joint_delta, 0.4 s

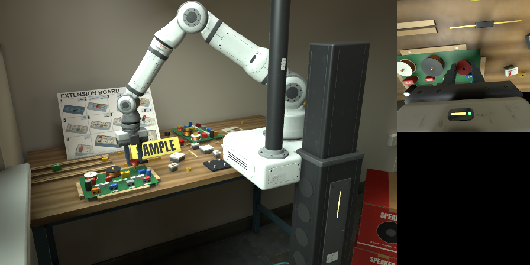R joints -63 48 98 0 35 60, 314 500 56, -1 -1 -100, 5 -100 1, 34. Torso joints 572. Base. Camera -860 716 544, 88 -36 -31, -39 -92 -2

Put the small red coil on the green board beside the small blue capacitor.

R500507498500495500466 B500500500
